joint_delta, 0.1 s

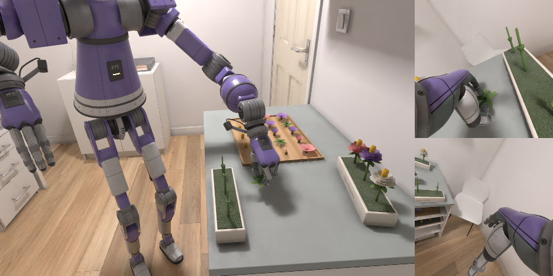R joints 0 96 -1 136 49 -53 63, 379 -302 273, 0 0 -100, 100 0 0, 96, tips 15 -12 123, 21 106 124, 4 106 125, -13 107 122. L joints 51 31 -48 67 45 -40 7, 575 192 43, 2 -5 -100, -95 30 -4, 11, tips 17 -29 106, 17 -65 107, 7 -44 68, -10 -41 60. Torso joints 508. Base. Camera 994 -301 542, -72 52 -47, 61 79 -6

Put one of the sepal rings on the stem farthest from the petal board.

L497507484532399480527498t500499500i500501500m500500500r500500500
